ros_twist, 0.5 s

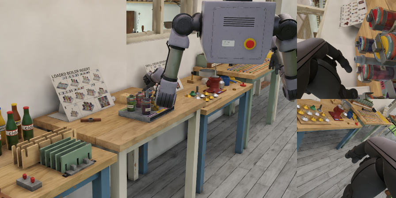R 496 -329 317, 6 0 -100, 100 0 6, 96, tips 15 -12 123, 26 105 124, 5 106 125, -16 106 122, -40 102 103. L 503 426 179, 31 65 -70, -95 19 -24, 18, tips 14 -23 124, 22 -69 125, 5 -44 70, -11 -41 63, -27 -38 57. Base. Camera -1576 264 709, 96 6 -28, 7 -100 2

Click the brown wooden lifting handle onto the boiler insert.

right_twist: {linear: {x: 0.000, y: 0.000, z: 0.000}, angular: {x: 0.00, y: 0.00, z: 0.00}}
right_gripper: {position: 0.096}
right_thumb: {thumb_x: 0.000, thumb_y: 0.000, thumb_z: 0.000}
right_index: {index_x: 0.000, index_y: 0.000, index_z: 0.000}
right_middle: {middle_x: 0.000, middle_y: 0.000, middle_z: 0.000}
right_ring: {ring_x: 0.000, ring_y: 0.000, ring_z: 0.000}
right_little: {little_x: 0.000, little_y: 0.000, little_z: 0.000}
left_twist: {linear: {x: -0.091, y: 0.199, z: -0.047}, angular: {x: -0.47, y: 0.06, z: 0.34}}
left_gripper: {position: 0.019}
left_thumb: {thumb_x: 0.000, thumb_y: 0.000, thumb_z: 0.000}
left_index: {index_x: 0.000, index_y: 0.000, index_z: 0.000}
left_middle: {middle_x: 0.000, middle_y: 0.000, middle_z: 0.002}
left_ring: {ring_x: 0.000, ring_y: 0.001, ring_z: 0.002}
left_little: {little_x: 0.001, little_y: 0.000, little_z: 0.002}
cmd_vel: {linear: {x: 0.000, y: 0.000}, angular: {z: 0.000}}
